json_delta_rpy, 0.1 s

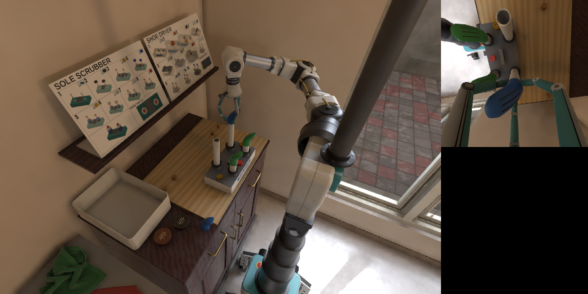R 434 -323 283, 0 -1 -100, 77 -64 1, 33, tips 0 -23 198, 20 11 198, -20 11 199. Base. Camera 44 551 1019, 33 -64 -69, -89 -46 0

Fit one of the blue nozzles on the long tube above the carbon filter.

{"arm": {"position": {"x": 0.2, "y": 0.1, "z": -2.2}, "grip": 0.10}}
